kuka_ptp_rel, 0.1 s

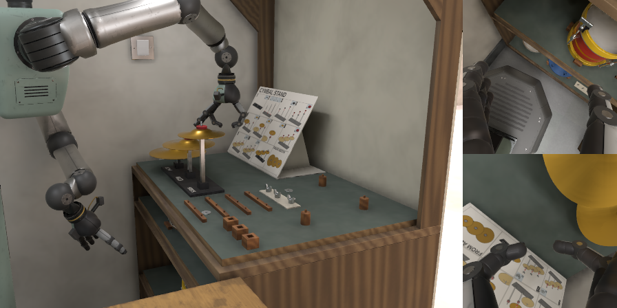R joints 110 9 -125 67 -68 30 17, 642 -104 979, -1 0 -100, -66 75 0, 31, tips 0 -25 129, 23 102 129, 0 24 131, -23 103 129. L joints 16 -4 -95 82 -69 -107 -84, 207 -81 650, 53 15 -83, 37 -93 6, 126, tips 0 76 145, 23 -74 147, 0 -74 147, -23 -74 147. Torso joints 741. Base. Camera -155 -1371 1254, 52 82 -24, 84 -54 -1

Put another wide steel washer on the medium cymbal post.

R: PTP_REL {A1 -0.73, A2 0.75, A3 -1.42, A4 -2.62, A5 0.14, A6 0.94, A7 -2.09}
R: GRIP(33.3)
R: SET_thumb({thumb_x 0.0, thumb_y -1.1, thumb_z -0.1})
R: SET_middle({middle_x 0.0, middle_y 1.1, middle_z 0.1})
